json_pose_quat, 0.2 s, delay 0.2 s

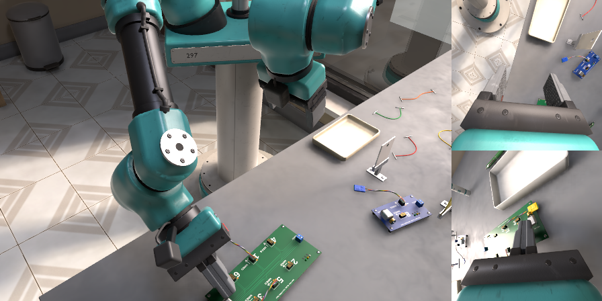R 903 -143 30, 60 54 -59, 36 -84 -41, 0. L 649 5 148, -25 26 -93, 74 67 -1, 70. Camera 1187 -171 545, -74 8 -67, 10 99 0
{"right": {"position": [0.903, -0.143, 0.030], "rotation": [0.268, -0.886, -0.091, -0.368], "gripper": 0.000}, "left": {"position": [0.649, 0.005, 0.148], "rotation": [0.171, -0.400, -0.898, -0.070], "gripper": 0.070}}

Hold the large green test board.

{"right": {"position": [0.882, -0.149, 0.077], "rotation": [0.272, -0.884, -0.090, -0.369]}, "left": {"position": [0.650, 0.004, 0.148], "rotation": [0.170, -0.400, -0.898, -0.070]}}
